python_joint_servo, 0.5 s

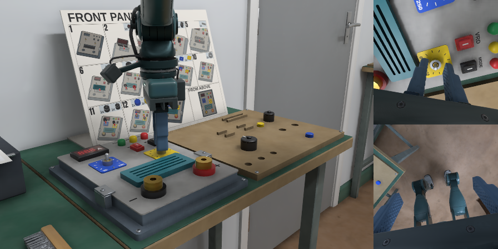R joints 113 26 -91 99 -68 95 -105, 412 -62 270, 0 0 -100, 0 -100 0, 110. L joints 43 106 -69 107 95 -64 -84, 279 541 44, 0 0 -100, 100 7 0, 25. Torso joints 367. Base. Camera -338 581 269, 94 -14 -30, -15 -99 -1
right.servo_j([1.976, 0.448, -1.591, 1.736, -1.184, 1.663, -1.839])
right.gripper.move(0.110)
left.servo_j([0.759, 1.852, -1.202, 1.871, 1.653, -1.110, -1.461])
left.gripper.move(0.025)
torso.move(0.367)
base.move(0.000, 0.000, 0.000)

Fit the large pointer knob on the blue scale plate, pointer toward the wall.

left.servo_j([0.765, 1.813, -1.089, 2.046, 1.588, -1.217, -1.207])
left.gripper.move(0.046)
